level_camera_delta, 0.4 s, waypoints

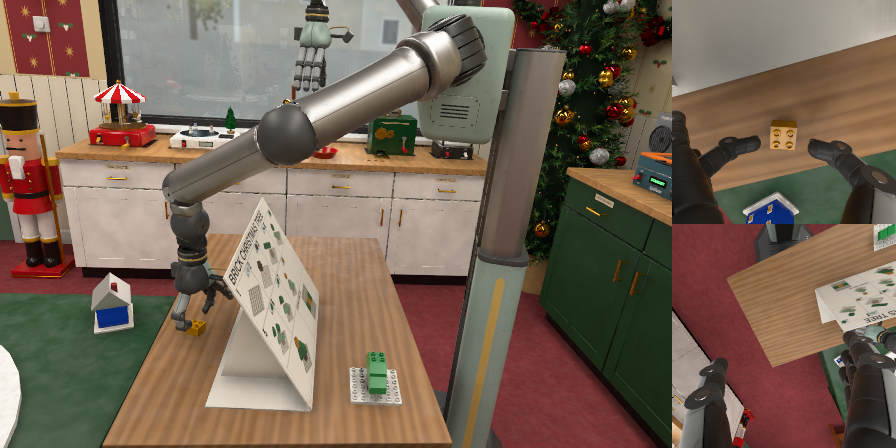R -50 95 1253, 0 100 0, -24 0 -97, 126, tips 0 -75 145, 23 74 147, 0 74 147, -23 74 147. L -275 589 880, 1 100 0, -32 1 -95, 48, tips 0 34 129, 23 -103 129, 0 -32 130, -23 -99 132. Base. Camera 621, 2 36 93, 100 -6 0

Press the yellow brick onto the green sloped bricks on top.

R500500500 L500502501500500500501t500500500i500500500m500500500r500496496 B500500500
